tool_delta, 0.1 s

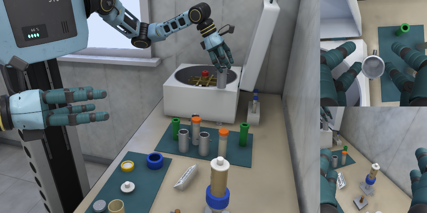R -136 202 427, 90 10 41, 42 -29 -86, 112, tips 19 -66 131, 19 66 131, -19 66 131, -19 -66 131. L 242 318 962, 45 87 -20, -39 -1 -92, 48, tips 19 32 131, 19 -32 131, -19 -25 135, -19 24 135. Base. Camera 602, -2 45 89, 100 5 0

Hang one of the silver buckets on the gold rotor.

R500500500500500500500 L465456466505499493499i500500500m500511498r500489498 B500500500
